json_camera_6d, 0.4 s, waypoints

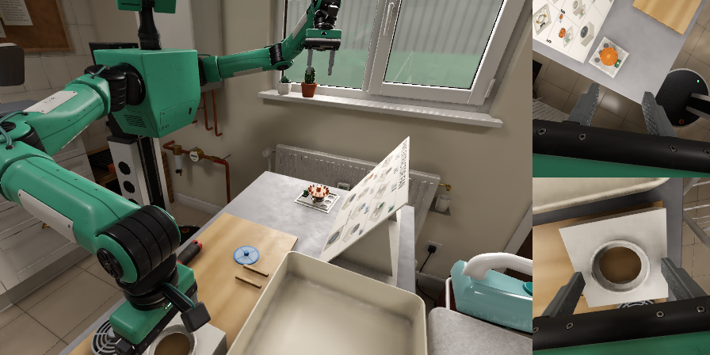R -155 262 420, -1 88 47, -44 42 -79, 99. L 176 -352 867, -8 99 11, -99 -10 11, 56. Base. Camera 525, 3 -88 -47
{"right": {"position": [-0.155, 0.262, 0.420], "rotation": [0.897, 0.216, -0.386, -0.442, 0.422, -0.791], "gripper": 0.099}, "left": {"position": [0.176, -0.352, 0.867], "rotation": [-0.123, 0.102, -0.987, -0.989, -0.096, 0.113], "gripper": 0.056}, "base": [0.000, 0.000, 0.000]}

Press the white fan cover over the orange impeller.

{"right": {"position": [-0.155, 0.270, 0.425], "rotation": [0.893, 0.220, -0.393, -0.450, 0.421, -0.788], "gripper": 0.099}, "left": {"position": [0.175, -0.352, 0.867], "rotation": [-0.123, 0.102, -0.987, -0.989, -0.096, 0.113], "gripper": 0.056}, "base": [0.000, 0.000, 0.000]}
